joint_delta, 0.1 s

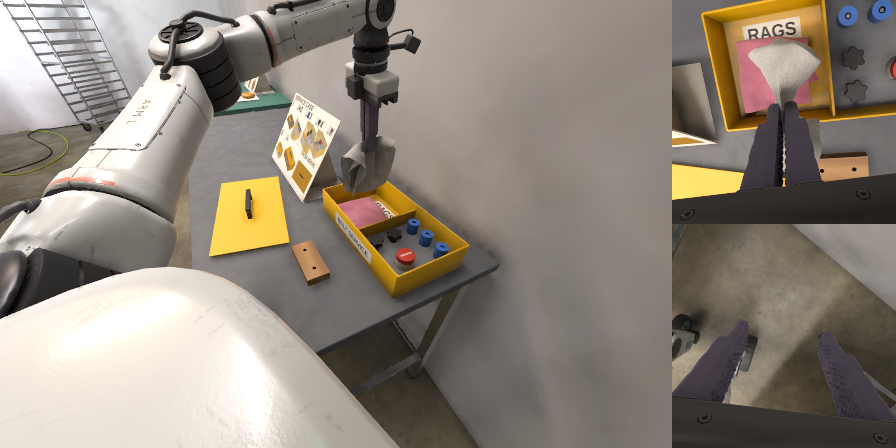R joints 113 47 -109 100 -75 86 39, 469 -242 171, 0 0 -100, 18 -98 0, 70. L joints 118 47 -108 58 100 -93 -7, 587 436 274, 16 6 -98, -28 -95 -11, 4. Torso joints 386. Base. Head 47 40. Camera 128 62 514, 52 56 -64, 73 -68 0

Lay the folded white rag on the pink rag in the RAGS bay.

L500500500500500500499496 B500500500
